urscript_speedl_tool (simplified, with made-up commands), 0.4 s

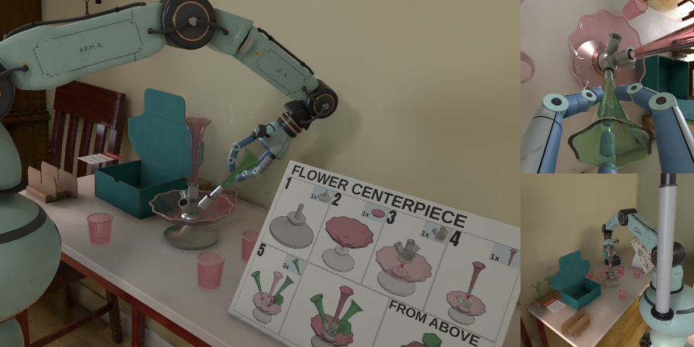R -18 351 1057, -65 75 -5, -37 -26 89, 17, tips 0 -13 146, 16 9 146, -16 9 146. Base. Camera 1306, 3 31 95, 100 -9 0

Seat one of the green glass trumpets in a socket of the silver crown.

speedl(in_tool([0.000, -0.001, 0.054, 0.00, 0.00, 0.00]), a=5)
rq_move(251)
set_thumb([0.000, 0.000, 0.000])
set_index([0.000, 0.000, 0.000])
set_middle([0.000, 0.000, 0.000])
set_base([0.000, 0.000, 0.000])
